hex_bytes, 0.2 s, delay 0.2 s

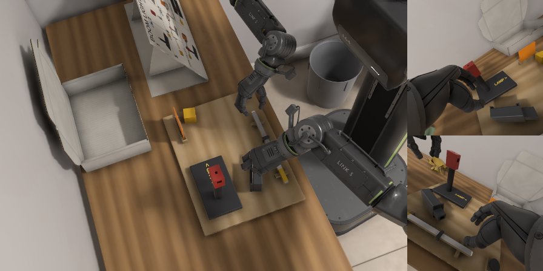R 55 1176 688, 8 95 -32, -93 -5 -36, 34, tips 13 15 105, 20 61 106, 5 61 105, -8 34 56, -18 33 50. L 53 1103 490, -17 98 13, 93 11 35, 29, tips 12 -19 104, 20 -61 105, 5 -60 105, -8 -34 55, -18 -33 50. Base. Camera 1289, -6 89 46, 100 7 0

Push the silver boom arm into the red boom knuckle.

80F7E986980D80680EA158017E38018008128008008178008008008008008008007D995CA0179F871800A0F800800800800800800800800800800800800800800800800800800
